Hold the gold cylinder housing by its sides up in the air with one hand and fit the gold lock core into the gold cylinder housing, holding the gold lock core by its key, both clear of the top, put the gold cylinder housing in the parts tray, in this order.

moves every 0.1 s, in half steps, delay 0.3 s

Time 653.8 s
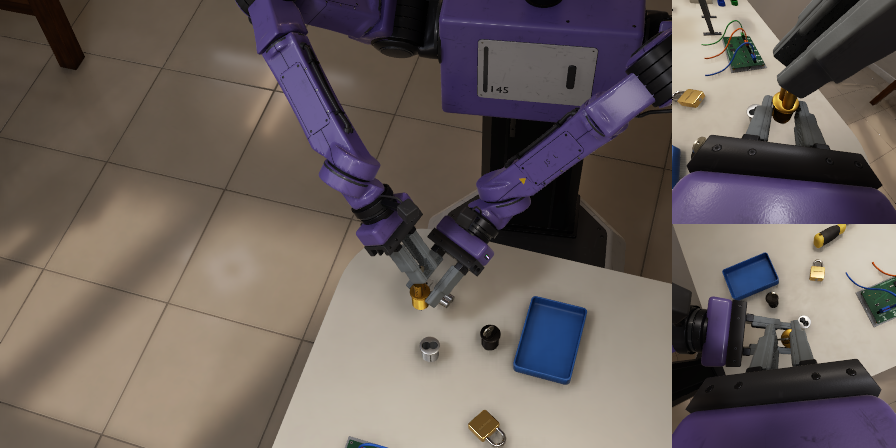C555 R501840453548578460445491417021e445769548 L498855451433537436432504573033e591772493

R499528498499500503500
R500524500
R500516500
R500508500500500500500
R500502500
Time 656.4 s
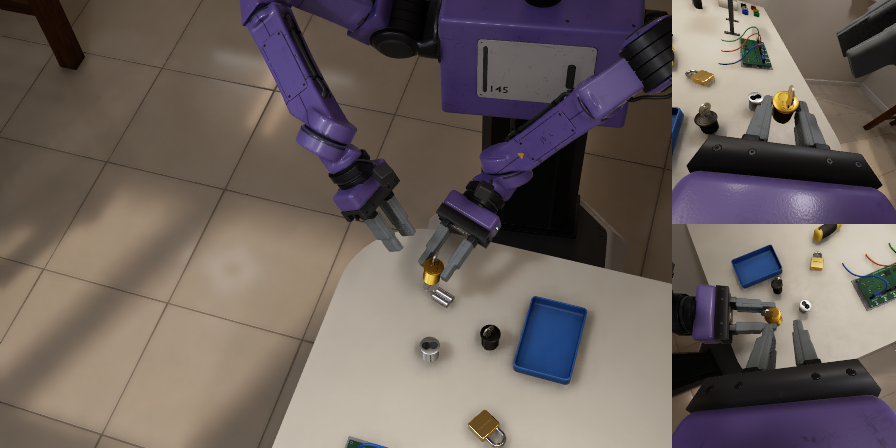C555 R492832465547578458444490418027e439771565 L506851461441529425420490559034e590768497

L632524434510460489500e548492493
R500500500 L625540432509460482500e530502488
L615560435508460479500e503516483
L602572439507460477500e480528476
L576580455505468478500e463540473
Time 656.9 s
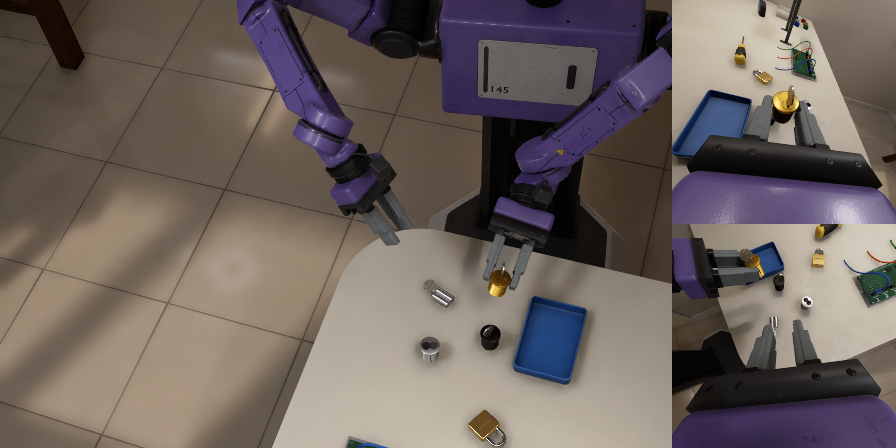C555 R491831467547578459444490417027e437773567 L535851450466535413406486531034e603763496

L550578470503478483500e458544471
L525568486e462542476
L513554494e469536481
L504538498
L503526501
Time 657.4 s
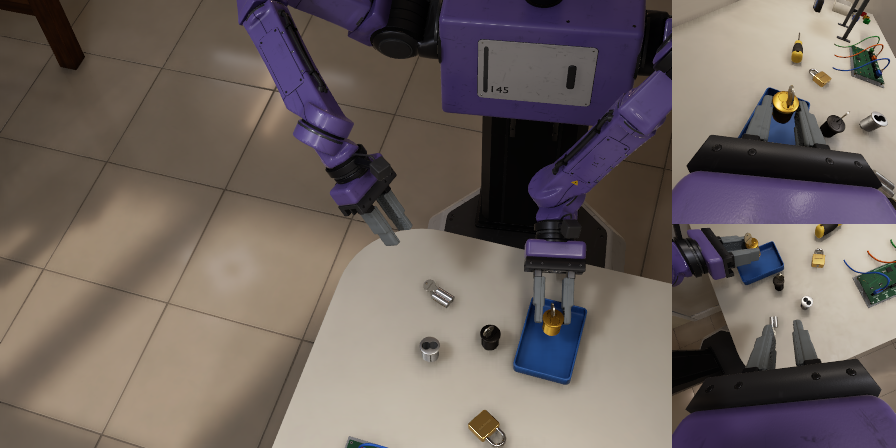C555 R491832467547578459444490417027e437773567 L552866440492541409400499509034e597771491

L501514502
hold
hold
hold
L500500500500500500510
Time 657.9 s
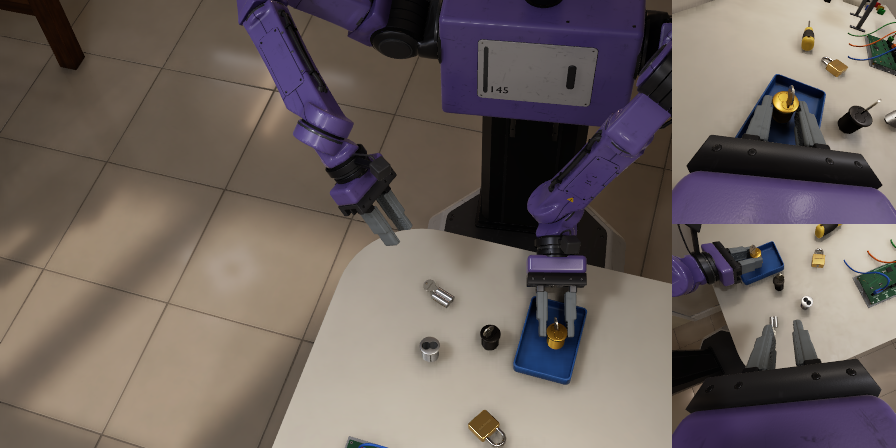C555 R491832467547578459444490417027e437773567 L553873439493542409400500508034e594774489

L500500500500500500507
hold
L500500500
L499498503
L501490517
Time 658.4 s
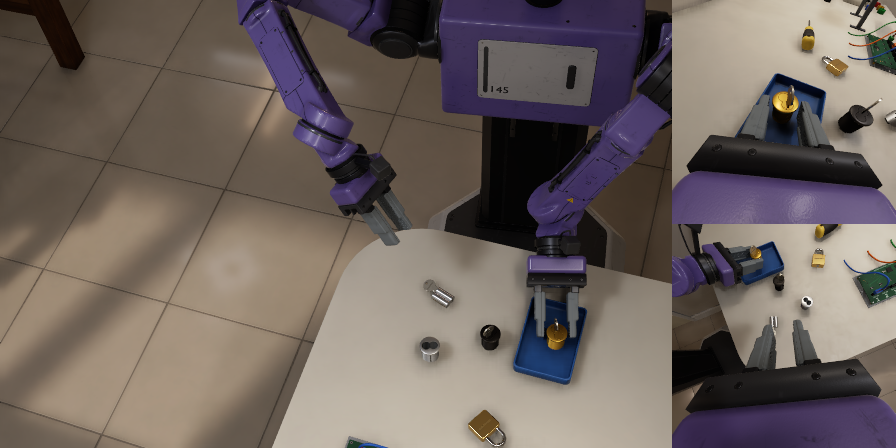C555 R491832467547578459444490417027e437773567 L553873439493542409400500508041e594775489

L504478536
L505462553
L506448564
L505436566
L504428565e527444547
L503432554e528450545
L503444540e527460538
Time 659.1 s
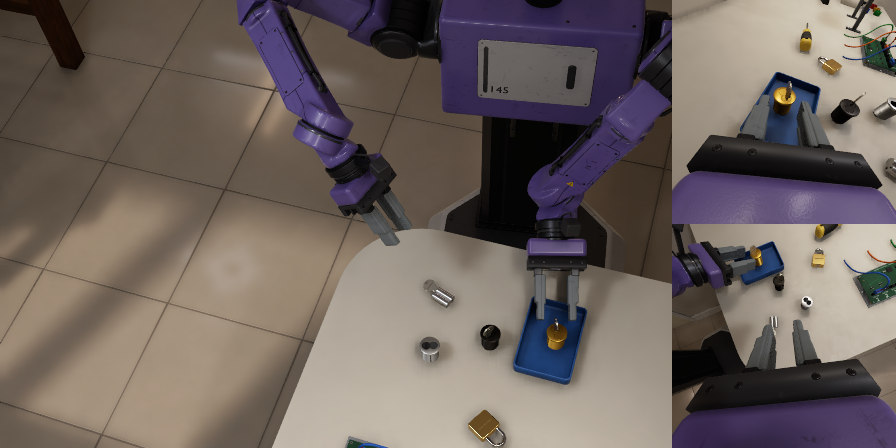C555 R491832467547578459444490417027e437773567 L554866448493542409400500508041e597768494

L502466523
hold
L501494502
hold
hold
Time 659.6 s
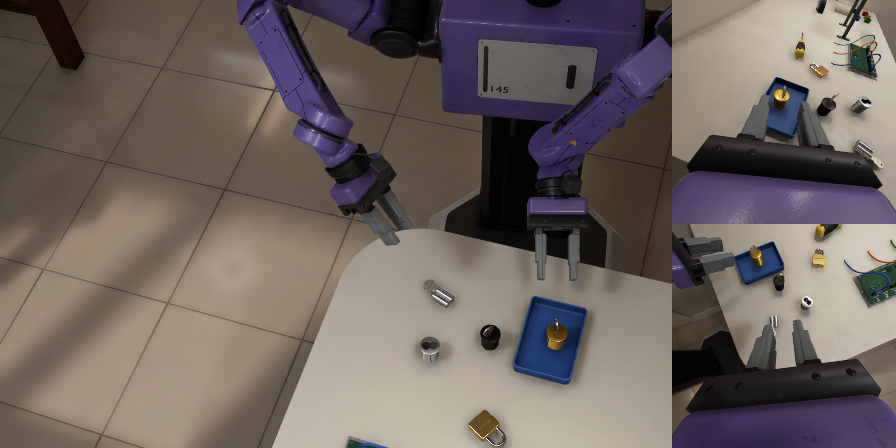C555 R491832467547578459444490417027e437773567 L554855457493542409400500508041e601760501

hold
hold
hold
hold
hold
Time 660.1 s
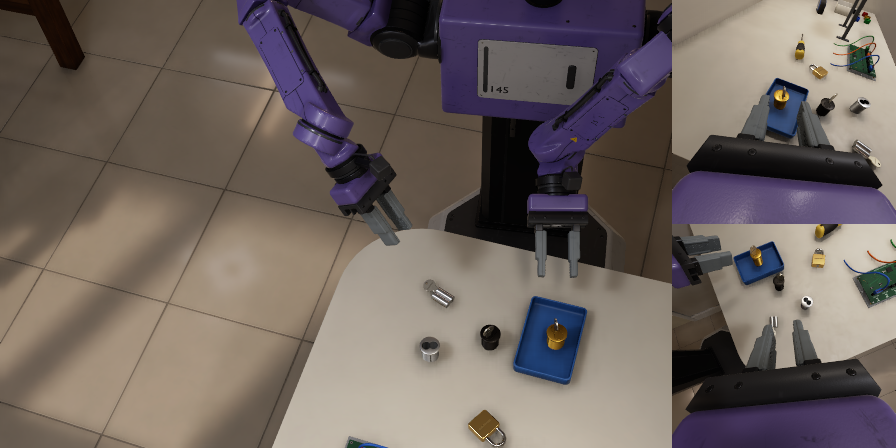C555 R491832467547578459444490417027e437773567 L554854458493542409400500508041e602760501

hold
hold
hold
hold
hold
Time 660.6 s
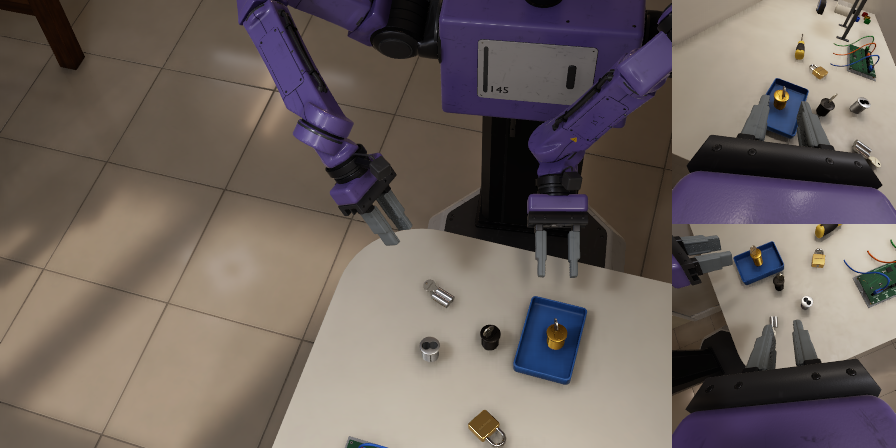C555 R491832467547578459444490417027e437773567 L554854457493542409400500508041e602760501

done
